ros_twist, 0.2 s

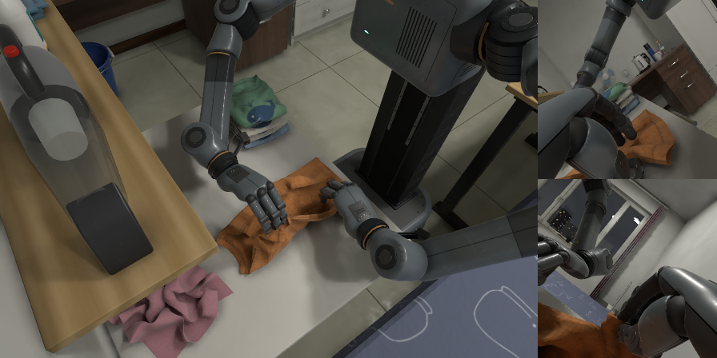R 543 135 832, -8 68 -72, -8 72 69, 0, tips 17 43 121, 24 57 124, 6 56 124, -13 53 121. L 379 157 769, -10 -53 -84, 14 83 -54, 24, tips 17 -27 124, 25 -66 124, 6 -69 125, -14 -66 121. Base. Camera 768 425 1496, -33 -47 -82, -81 58 0

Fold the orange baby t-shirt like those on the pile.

right_twist: {linear: {x: 0.000, y: 0.000, z: 0.000}, angular: {x: 0.00, y: 0.00, z: 0.00}}
right_gripper: {position: 0.000}
right_thumb: {thumb_x: 0.000, thumb_y: 0.000, thumb_z: 0.000}
right_index: {index_x: 0.000, index_y: 0.000, index_z: 0.000}
right_middle: {middle_x: 0.000, middle_y: 0.000, middle_z: 0.000}
right_ring: {ring_x: 0.000, ring_y: 0.000, ring_z: 0.000}
left_twist: {linear: {x: -0.002, y: 0.012, z: -0.001}, angular: {x: 0.00, y: 0.00, z: 0.00}}
left_gripper: {position: 0.017}
left_thumb: {thumb_x: 0.000, thumb_y: -0.013, thumb_z: 0.000}
left_index: {index_x: -0.002, index_y: 0.017, index_z: 0.000}
left_middle: {middle_x: 0.000, middle_y: 0.014, middle_z: -0.003}
left_ring: {ring_x: 0.001, ring_y: 0.012, ring_z: 0.000}
cmd_vel: {linear: {x: 0.000, y: 0.000}, angular: {z: 0.00}}
